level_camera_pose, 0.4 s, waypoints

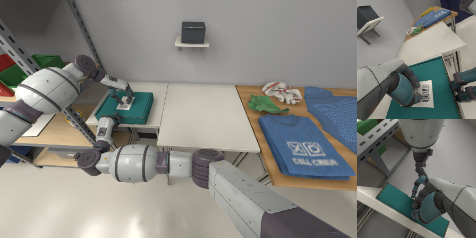R -336 544 467, 6 61 79, 5 -79 61, 3, tips 21 46 153, 30 70 154, 6 69 154. L -316 506 594, 0 100 1, -95 0 -33, 15, tips 21 -40 153, 30 -76 154, 6 -76 154. Base. Head 0 48. Camera 585, 0 74 67, 100 0 0
R416636367506561579505421561003t500500500i500500500m500500500 L421627399500600501405500467015t500500500i500500500m500500500 B500500500 E500500

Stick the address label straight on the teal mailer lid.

R416636370506561579505421561005i500501500m500504502 L421627397500600501405500468008t501493499i500504499
